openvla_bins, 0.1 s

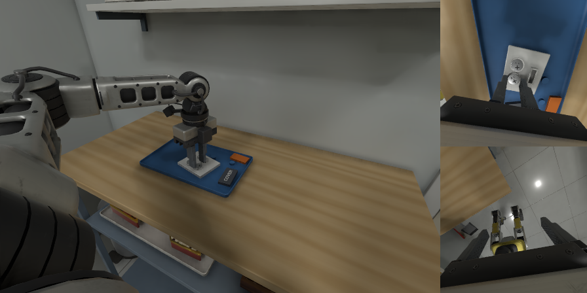R 289 51 38, 0 85 52, 71 37 -60, 110. L -64 40 589, -1 85 52, 68 -38 63, 26. Base. Head 45 32. Camera 1231, 0 -85 -52

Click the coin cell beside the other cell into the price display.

128 128 128 128 128 128 255 128 128 128 128 128 128 0 128 128 128 128 128
